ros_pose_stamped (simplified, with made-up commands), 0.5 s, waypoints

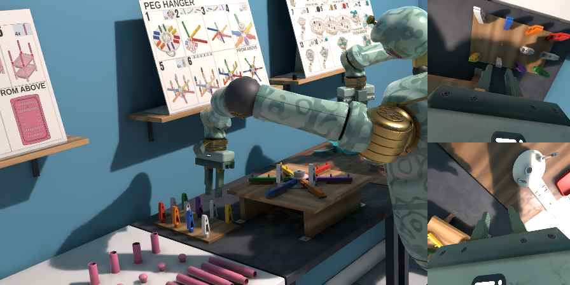R 468 -263 190, 1 -1 -100, -54 -84 0, 40. L 614 278 94, 0 17 -99, 100 -2 0, 28. Base. Camera -442 1325 610, 68 -69 -24, -72 -69 -9
right_pose: {position: {x: 0.4684, y: -0.2630, z: 0.1904}, orientation: {x: 0.960, y: -0.281, z: 0.006, w: 0.002}}
right_gripper: {position: 0.0401}
left_pose: {position: {x: 0.6141, y: 0.2783, z: 0.0938}, orientation: {x: -0.712, y: -0.697, z: -0.059, w: 0.058}}
left_gripper: {position: 0.0282}
base: {forward: 0.0000, left: 0.0000, turn_left: 0.000}

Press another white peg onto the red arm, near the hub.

right_pose: {position: {x: 0.4683, y: -0.2631, z: 0.1906}, orientation: {x: 0.960, y: -0.281, z: 0.006, w: 0.002}}
left_pose: {position: {x: 0.6161, y: 0.2857, z: 0.0339}, orientation: {x: -0.711, y: -0.697, z: -0.067, w: 0.062}}
